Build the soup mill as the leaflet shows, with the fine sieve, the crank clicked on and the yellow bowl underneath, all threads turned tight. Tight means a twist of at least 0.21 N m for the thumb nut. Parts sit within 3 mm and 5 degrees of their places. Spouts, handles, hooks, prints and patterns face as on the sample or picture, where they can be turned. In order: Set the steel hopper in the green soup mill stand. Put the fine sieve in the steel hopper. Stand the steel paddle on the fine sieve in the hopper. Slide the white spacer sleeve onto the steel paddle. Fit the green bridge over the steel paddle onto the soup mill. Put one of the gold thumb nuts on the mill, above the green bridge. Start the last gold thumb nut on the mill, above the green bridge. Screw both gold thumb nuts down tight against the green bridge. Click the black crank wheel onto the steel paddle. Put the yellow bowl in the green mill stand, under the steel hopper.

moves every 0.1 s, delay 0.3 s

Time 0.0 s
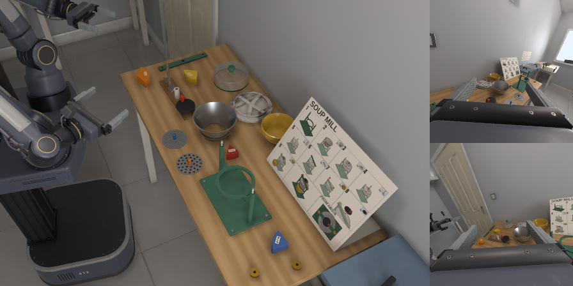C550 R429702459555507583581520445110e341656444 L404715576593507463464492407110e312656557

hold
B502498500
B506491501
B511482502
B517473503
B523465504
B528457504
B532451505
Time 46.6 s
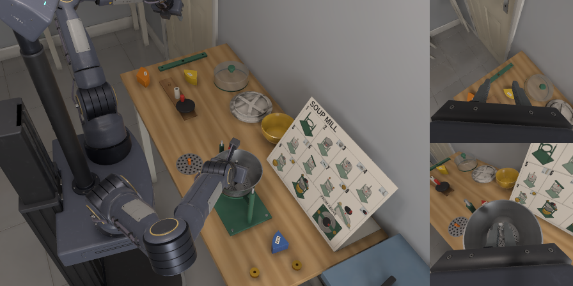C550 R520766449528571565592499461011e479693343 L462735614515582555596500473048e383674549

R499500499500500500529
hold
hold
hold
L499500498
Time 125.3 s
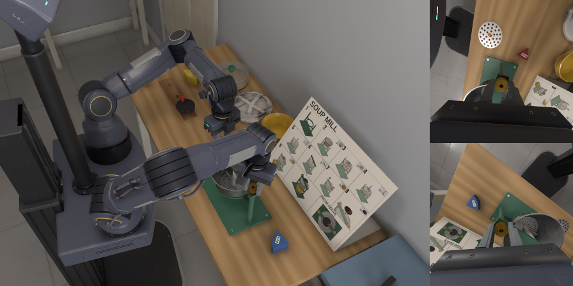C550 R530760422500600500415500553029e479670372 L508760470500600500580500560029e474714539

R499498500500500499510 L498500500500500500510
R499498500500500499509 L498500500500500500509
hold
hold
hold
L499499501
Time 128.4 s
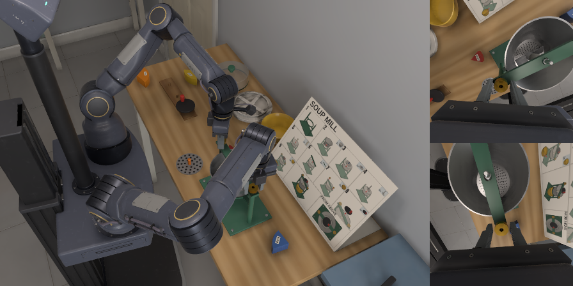C550 R530760423500600500588500548038e493697354 L508760470500600500507500400038e461684531

R499499500500442500500 L499499500500443500500
R498499500499442499500e508518498 L499499501500455500500e496493494
R498500500499441499500 L499500501500476500500
R499500500500453500500 L499500501
R499499500500475500500
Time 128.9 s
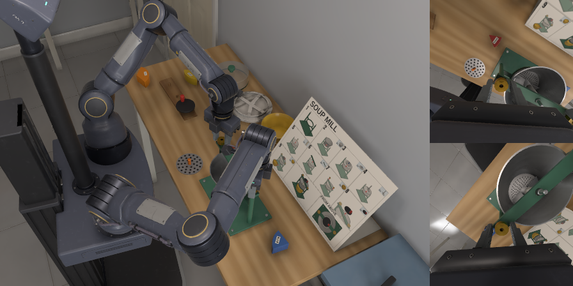C550 R530760423500600500506500600038e496705352 L508760470500600500587500450038e458678526

R499499500
hold
R499499501
R499499501500500500462 L499499500500500499462
hold
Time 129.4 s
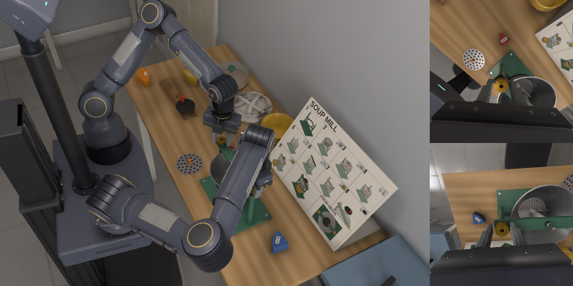C550 R530760422500600500454500589038e498709352 L508760470500600500592500461038e458678526

hold
hold
hold
hold
R499499500500513500500 L499500501500512500500
R499499500500535500500 L499500501500533500500
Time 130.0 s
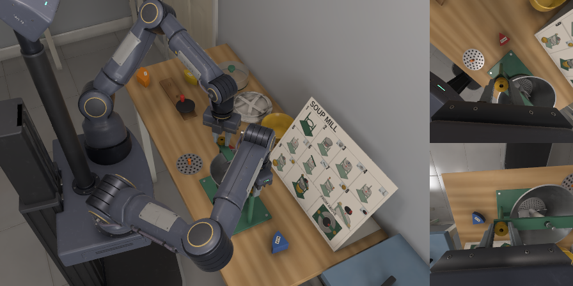C550 R530760423500600500454500589029e498709352 L508760470500600500592500461029e458677526

R499499500500552500500e496488502 L499500501500550501500
R499499500500558500500 L499500501500557501500
R499499500500559500500 L499500501500558500500
R499499500500558500500 L499500500500556500500
R499499500500560500500e494485504 L499500500500557500500
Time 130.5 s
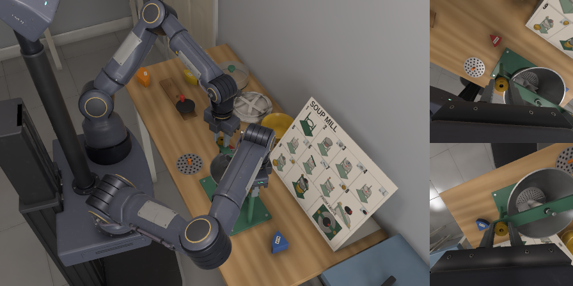C550 R530760423500600500503500600029e496704352 L508760470500600500563500422029e460681529

R499499500500559500500 L499500500500557500500
R499499500500559500500 L499500500500558500500e510518509
R499499500500558500500 L499500499500557500500
R499499500500558500500 L499500499500556500500
R500499500500558500500e493486507 L499500499500557500500
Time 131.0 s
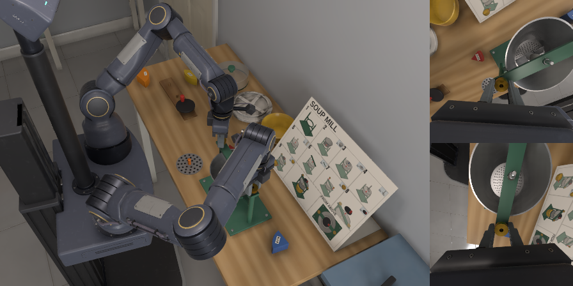C550 R530760423500600500588500548029e493695355 L508760470500600500468500405029e464689534

R499499500500559500500 L499500499500558500500
R499499499500558500500 L499500499500557500500
R499499499500558500500 L499500498500557500500e509518505
R499499499500558499500 L498500498500557500500
R499499499500558499500e494488508 L498500498500557500500
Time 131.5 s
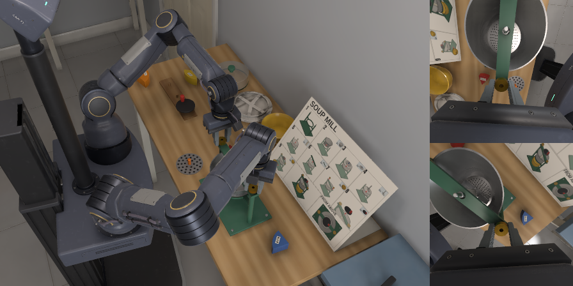C550 R531760423500600500587500450029e488687359 L508760470500600500403500476029e467696537

R499499499500559500500 L498500498500558500500
R499499499500558500500 L498500499500557500500
R499499499500558500500 L498500499500557500500e507516501
R499499499500559500500 L497500499500558500500
R499499499500559499500 L497500499500558500500
